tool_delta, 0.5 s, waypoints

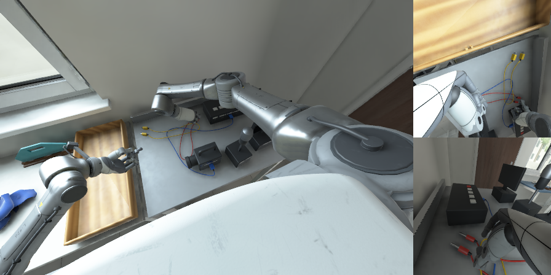R -86 642 537, 6 92 39, 99 1 -17, 12, tips 16 31 122, 18 71 124, 7 47 80, -11 44 71. L -281 518 261, 74 14 66, 13 -99 6, 0, tips 23 -48 87, 19 -52 135, 7 -47 80, -11 -43 72. Base. Head -23 58. Camera 697, 0 85 53, 100 0 0

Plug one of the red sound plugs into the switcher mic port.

R499520492494508510499t500500500i501500500m500500500r500500500 L500500500500500500500t500499501i500500500m500500500r500500500 B500500500
